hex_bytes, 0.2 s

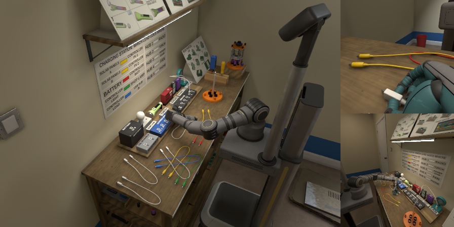R 147 1003 1281, 22 67 71, 95 0 -30, 1, tips 15 29 90, 16 46 91, 5 38 58. Base. Camera 1002, 0 60 80, 100 0 0

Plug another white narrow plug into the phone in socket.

8487FD7C2800800800FFF7FF80E8038008008008008077F4800800800
